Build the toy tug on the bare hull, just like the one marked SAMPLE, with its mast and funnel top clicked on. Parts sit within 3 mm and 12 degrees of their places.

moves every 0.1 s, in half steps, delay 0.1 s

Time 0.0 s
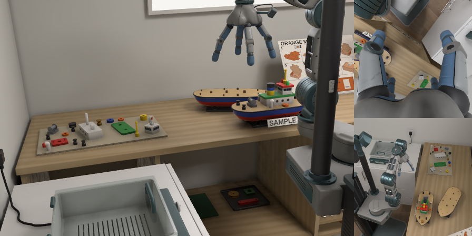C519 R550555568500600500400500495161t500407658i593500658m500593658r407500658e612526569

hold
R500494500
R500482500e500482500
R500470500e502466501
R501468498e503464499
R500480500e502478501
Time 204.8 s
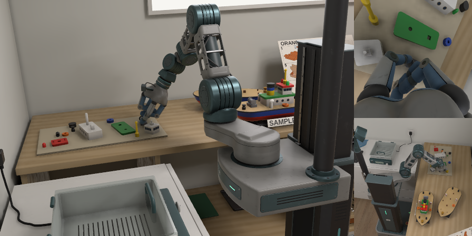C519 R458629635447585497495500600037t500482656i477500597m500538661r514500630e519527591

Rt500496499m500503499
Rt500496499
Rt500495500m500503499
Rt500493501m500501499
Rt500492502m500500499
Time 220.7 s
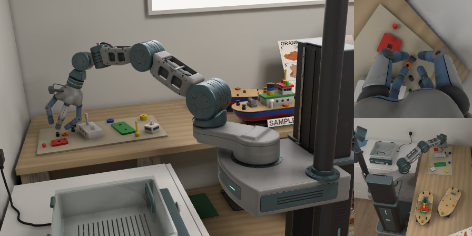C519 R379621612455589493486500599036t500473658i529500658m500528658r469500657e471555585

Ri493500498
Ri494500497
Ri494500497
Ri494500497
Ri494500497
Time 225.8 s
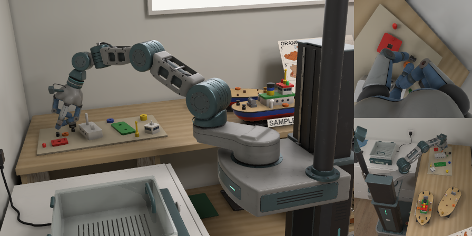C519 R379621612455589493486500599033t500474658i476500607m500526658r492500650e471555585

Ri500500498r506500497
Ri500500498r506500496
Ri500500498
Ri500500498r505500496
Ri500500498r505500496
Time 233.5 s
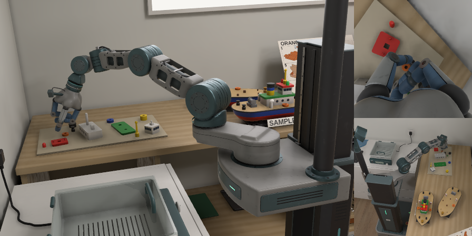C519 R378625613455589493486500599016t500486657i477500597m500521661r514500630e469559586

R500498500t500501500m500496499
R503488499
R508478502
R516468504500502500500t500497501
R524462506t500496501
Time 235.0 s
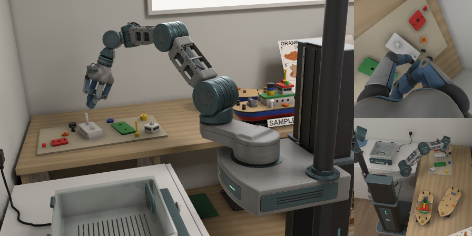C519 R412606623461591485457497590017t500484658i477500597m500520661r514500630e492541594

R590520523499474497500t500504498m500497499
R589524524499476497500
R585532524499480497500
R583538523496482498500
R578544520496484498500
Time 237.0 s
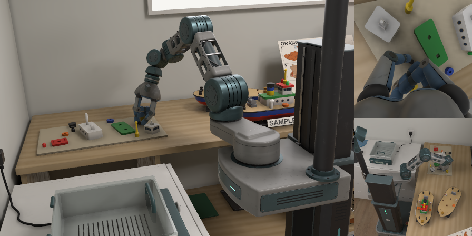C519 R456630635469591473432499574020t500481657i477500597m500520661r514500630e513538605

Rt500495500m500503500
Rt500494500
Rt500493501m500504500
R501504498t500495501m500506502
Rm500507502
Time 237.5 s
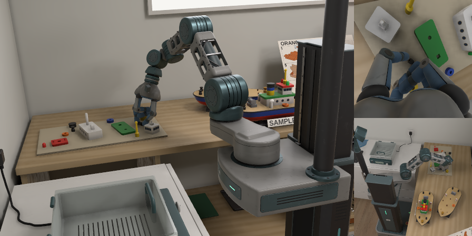C519 R456630634469591473432499574029t500473657i477500597m500521659r514500630e513538605

hold
Rm500507502
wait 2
R499494502
R499486502501500498500
R498486499503492499500m500505501
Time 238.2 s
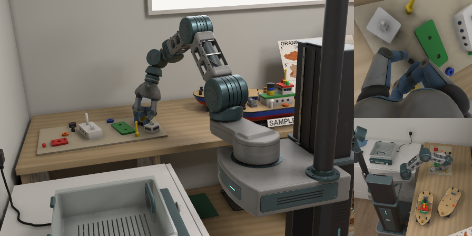C519 R456630635470591473433500574038t500470657i477500597m500527660r514500630e513538605

R498492499504482500500t500501500m500502499
R497498501507472499500m500503499
R497498501510464499500
R496496498513456501500
R496496498516450500500m500500499e492504498
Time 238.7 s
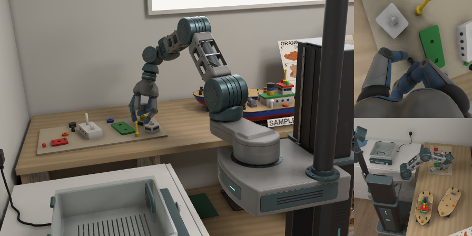C519 R455628634478594473415495552041t500471657i477500597m500531660r514500630e511539605

R497496501516448500500
R497494501514448499500
R496496500514450499500m500499499
R496496498516450500500m500499499
R498496499516448500500m500499499
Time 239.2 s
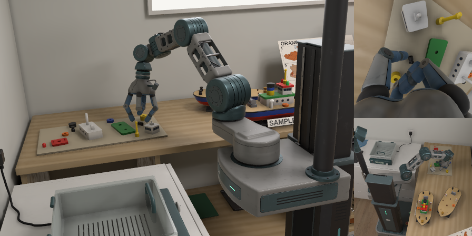C519 R455627635490597478401491505040t500471657i477500597m500530659r514500630e509539603

R498494499516448500500m500499499
R496496500516448500500
R498496499516448500500
R497496496517448498500
R496496498517450498500
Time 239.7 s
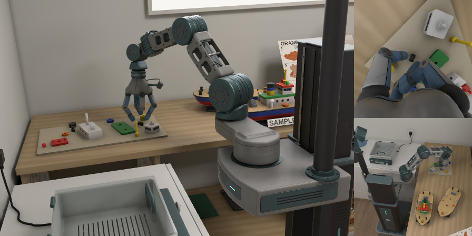C519 R455626635497599488408493461039t500471657i477500597m500529658r514500630e507537599

R496496498514454499500
R498496499512460500500
R498498499510470499500
R498500499507478499500
R498502499502488496500
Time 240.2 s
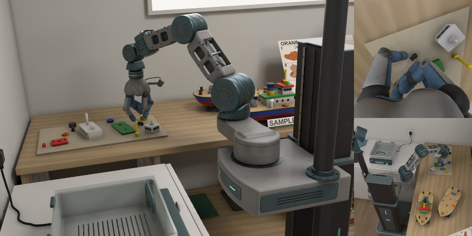C519 R454625635500600499429500429039t500471657i477500597m500529658r514500630e507535593

R500502500495496493500
R497506501490500490500
R499510502485500485500
R499510502484500484500
R497510501484500484500
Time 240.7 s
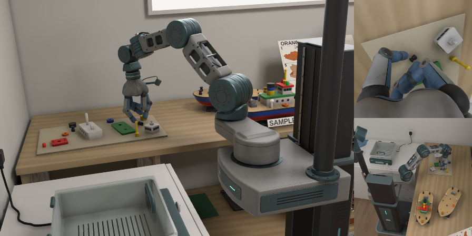C519 R454627635509599491431500428039t500471657i477500597m500529658r514500630e502539596

R499508502489500487500
R500508500491500491500
R500514500
R500522500
R500516500
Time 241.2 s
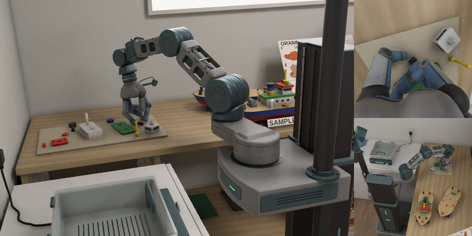C519 R454631635518597483431500428039t500471657i477500597m500529658r514500630e495547601

hold
hold
Rm500499500
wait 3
R500502500m500498500
hold
hold
Rt500504501m500497500
R500502500
hold
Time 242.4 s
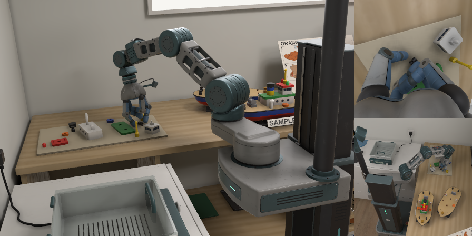C519 R454631635517597483431500428036t500472658i477500597m500527658r514500630e495547601

Rt500502500
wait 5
R499502497
hold
hold
hold
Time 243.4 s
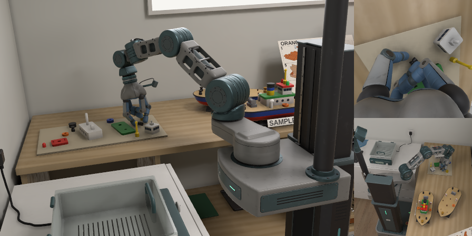C519 R454630635518597483431500428033t500474659i477500597m500526658r514500630e495547601

Rt500504500m500497500
Rt500504501
hold
R497502496m500497500
hold
Rm500497500
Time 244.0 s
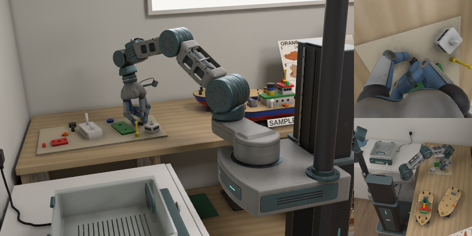C519 R454630635518597483430500428028t500475660i477500597m500522658r514500630e495547601

Rm500497500
hold
Rm500497500
Rm500497500
hold
Rm500497500
Rm500497500
R498500499
R498498499m500497500
Rm500497500
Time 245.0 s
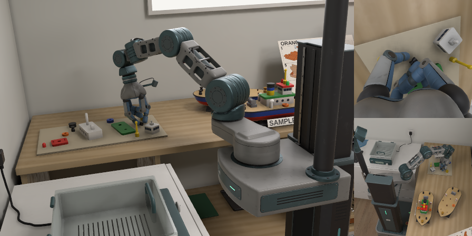C519 R454630635518597483431500428019t500477660i477500597m500514658r514500630e495547601

hold
Rm500497500
Rm500497500
R502500501
hold
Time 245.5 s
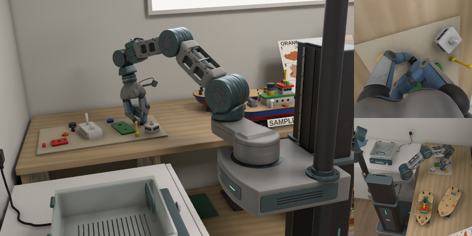C519 R454630635518597483431500428014t500477660i477500597m500511658r514500630e495547601

Rt500504500m500498499
R500500500t500504501
hold
Rt500506499m500498499
Rt500508497m500500499
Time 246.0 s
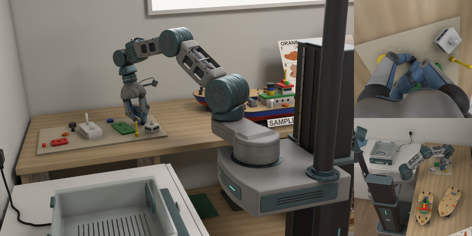C519 R454630635517597483431500428009t500481661i477500597m500509657r514500630e495547601

R499500497t500509497m500501500
Rt500509496
Rt500509496m500497499
Rt500509496m500496499
Rm500496499
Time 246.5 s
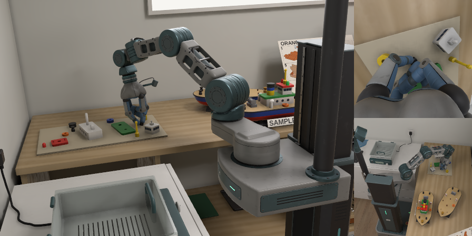C519 R454630635517597483431500428005t500489658i477500597m500513659r514500630e495547601

hold
hold
R500498500
R500494500
hold
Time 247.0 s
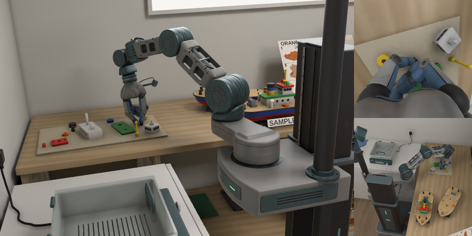C519 R454629635518597483431500428003t500494656i477500597m500515660r514500630e495547601

Rt500495503
Rt500490504m500496498
Rt500490504m500496498
Rt500491503m500499499
Rt500497501
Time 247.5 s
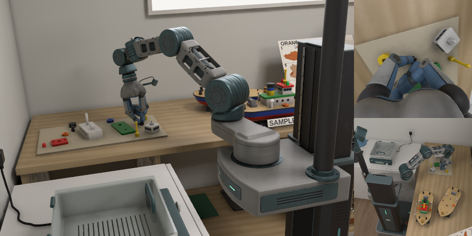C519 R454629635517597483431500428004t500486659i477500597m500509657r514500630e496547601

Rt500504499
Rt500507497
Rt500506498
Rt500506497
Rt500507497
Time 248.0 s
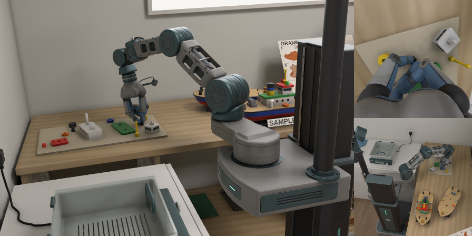C519 R454629635518597483431500428002t500489658i477500597m500509657r514500630e496547601

Rt500507497
Rt500504498
Rt500499500m500499500
Rt500497501
hold
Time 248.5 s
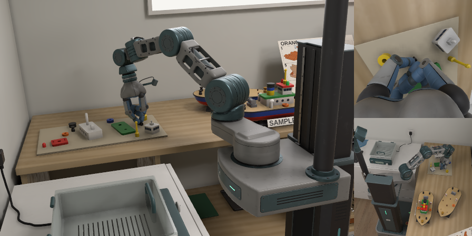C519 R454629635517597483431500428000t500493656i477500597m500511658r514500630e496547601

Rt500498501
hold
R500500500t500498501
R500498500t500497502
Rm500499499
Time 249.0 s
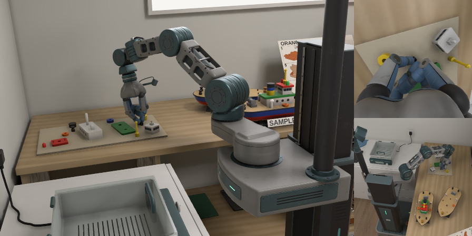C519 R454629635517597483431500428000t500491657i477500597m500510658r514500630e496547601

R500496500t500500501m500500499
R500494500t500502499
R500492500m500501500
R500490500
R500490500
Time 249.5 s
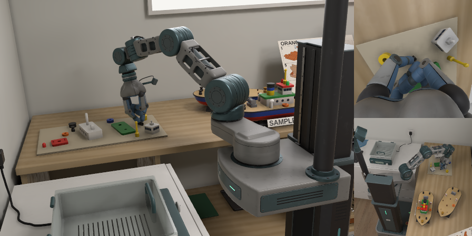C519 R454628635517597483431500428000t500490658i477500597m500509657r514500630e496546600

R500492500m500500501
hold
R500498500
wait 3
Rt500496500m500503500
hold
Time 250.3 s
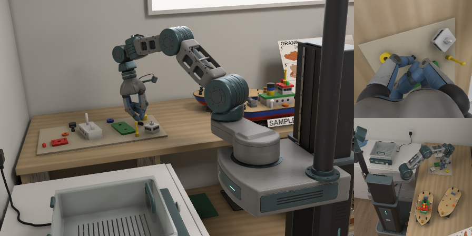C519 R454626635517597483431500428000t500491658i477500597m500510658r514500630e496546600

hold
Rt500496499m500503500
Rm500503500
Rt500496499
Rt500495501m500503500
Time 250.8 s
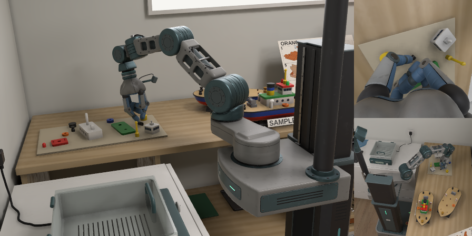C519 R454626635517597483431500428010t500485657i477500597m500514658r514500630e496546600

Rt500496501m500503500
hold
Rm500503500
Rm500503500
hold
R501502498
R501510498
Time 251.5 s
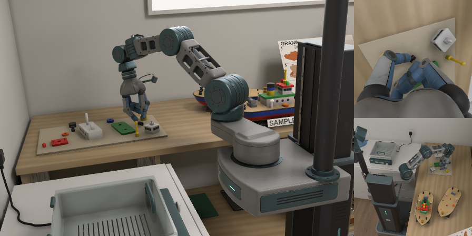C519 R454626635517597483431500428020t500480658i477500597m500519658r514500630e496546600

R500520500
R500524500
R500520500
R500510500
R500504500
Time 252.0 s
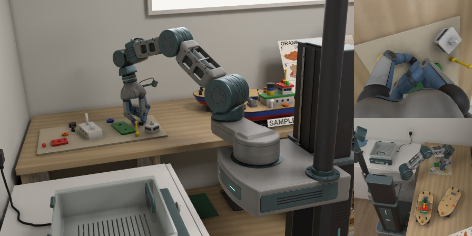C519 R454631635518597483431500428021t500480658i477500597m500520658r514500630e495547601

Rm500501500
hold
hold
Rt500504500m500497500
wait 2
Rt500502500
hold
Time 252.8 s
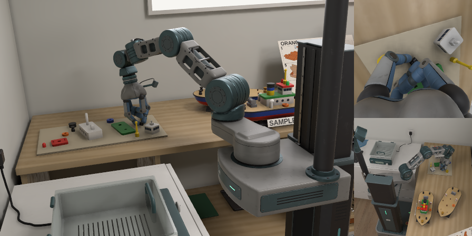C519 R454631635518597483430500428015t500483658i477500597m500517657r514500630e495547601

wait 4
Rt500504500m500497500
hold
Rt500504500
Rt500504500m500497500
Rm500497500
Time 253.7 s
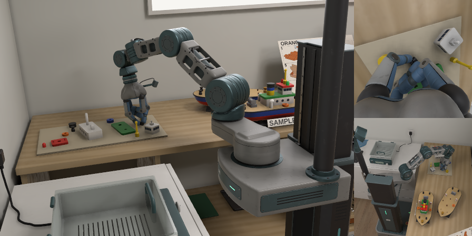C519 R455630635518597483430500428011t500485659i477500597m500514658r514500630e495547601

Rt500504500
R497506496498500499500t500505499m500497500
Rt500507498
Rt500510496
Rt500511494
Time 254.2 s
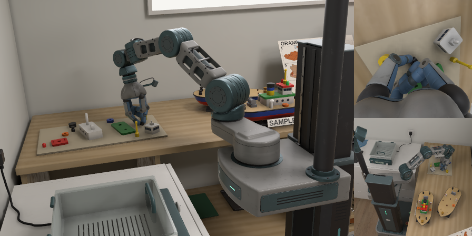C519 R455630635518597483430500428008t500487660i477500597m500514659r514500630e495548601

Rt500510495m500496499
Rt500509495
Rt500509495m500495498
Rm500496498
R497504496t500510494
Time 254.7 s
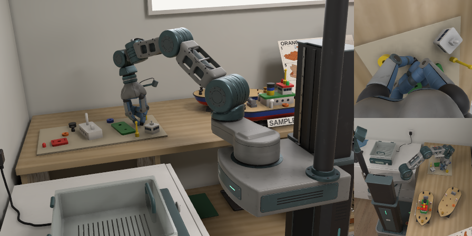C519 R455630635518597483430500428006t500490658i477500597m500514659r514500630e495548601

R497502496
R497500496
R497498496t500508496
R498494499t500506498m500494498
R500492500t500501500m500494498
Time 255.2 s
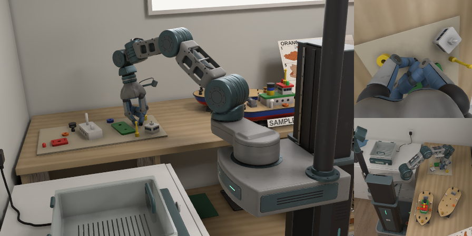C519 R454630635518597482430500428005t500494655i477500597m500518661r514500630e495547601

R502490501t500497502m500494498
R502490501t500494503
hold
Rt500499500
Rt500501499
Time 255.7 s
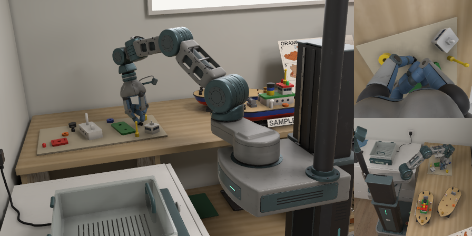C519 R454628635518597482430500428003t500490658i477500597m500512659r514500630e495547600

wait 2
Rt500496500m500503500
R499500497
hold
Rt500496499m500503500
Rm500503500
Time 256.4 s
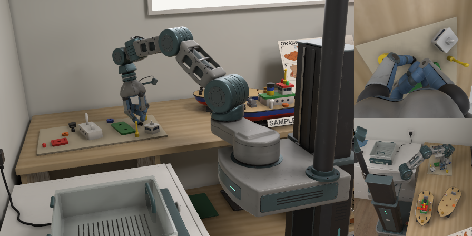C519 R454628635518597482430500428011t500486657i477500597m500515659r514500630e495547600

Rt500496500
Rt500496501m500503500
Rm500503500
hold
Rt500499500m500503500
hold
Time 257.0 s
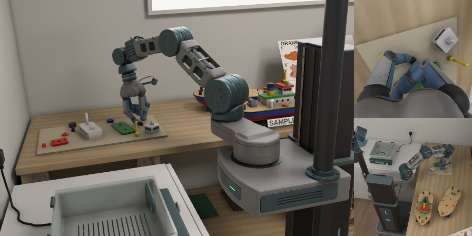C519 R454628635518597482430500428021t500480658i477500597m500520659r514500630e495547600

Rm500501499
Ri499500501m500501500r502500499
R499500502499500497500m500500499
R499500502496502495500m500499499r502500498
R497504501490504492500
R496506500488504489500
R495506502487506486500
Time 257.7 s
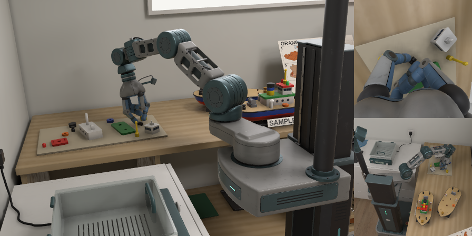C519 R454628635521596479429500429021t500480657i477500597m500520658r514500630e493549602

R497504501487506486500r502500498
R498504499490504490500
R498504499493502492500
R500508500
R498512499
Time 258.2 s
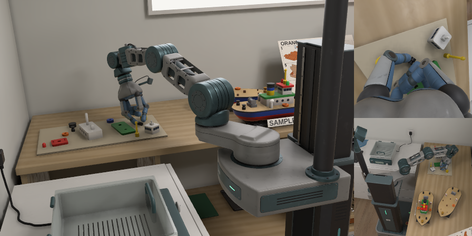C519 R454629635529590468426500432021t500480657i477500597m500520657r514500630e482562602

R499508497500500500500
hold
hold
Rt500499500
hold
hold
Rt500502500m500499500
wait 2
Rt500502500m500499500
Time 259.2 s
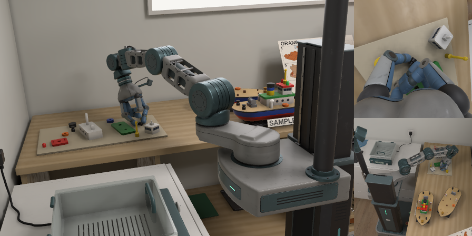C519 R454631635530590468426500432019t500481657i477500597m500519657r514500630e482563602

Rm500499500
Rt500502500
Rm500499500
Rt500502500m500499500
Rm500499500
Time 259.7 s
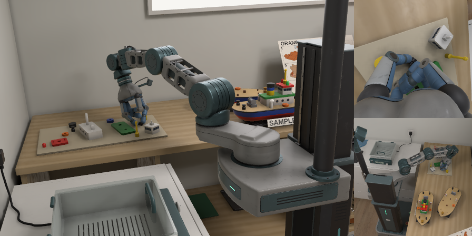C519 R454631635530590468426500432016t500483657i477500597m500519657r514500630e482563602

Rt500502500m500499500
Rm500499500
Rt500502500m500499500
Rm500499500
Rt500502500m500499500
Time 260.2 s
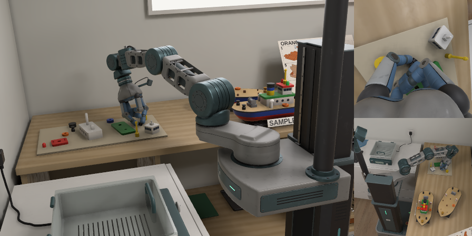C519 R454631635530590468426500432012t500486658i477500597m500517657r514500630e482563602

Rm500499500
Rt500502500m500499500
hold
Rt500502500m500499500
R500502500t500502500
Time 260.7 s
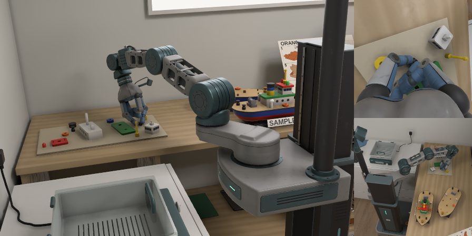C519 R454631635530590468426500432011t500487658i477500597m500517658r514500630e482563602

Rt500503499
hold
hold
Rt500498500
hold
